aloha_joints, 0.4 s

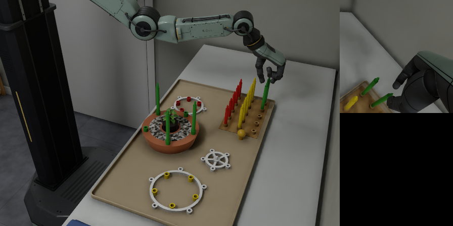R joints -21 46 54 1 -63 -2, 802 302 162, 0 0 -100, 92 38 0, 8, tips 19 37 149, 21 76 150, 7 52 90, -14 48 80. Torso joints 691. Base. Camera 1055 -924 907, -39 70 -60, 87 49 0
[-0.366, 0.801, 0.945, 0.020, -1.106, -0.031, 0.07, 0.019, 0.037, 0.149, 0.021, 0.076, 0.150, 0.007, 0.052, 0.090, -0.014, 0.048, 0.080, 0.691, 0.000, 0.000, 0.000]

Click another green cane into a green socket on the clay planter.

[-0.365, 0.792, 0.909, 0.021, -1.050, -0.034, 0.05, 0.020, 0.039, 0.149, 0.021, 0.074, 0.149, 0.008, 0.052, 0.089, -0.013, 0.048, 0.080, 0.691, 0.000, 0.000, 0.000]
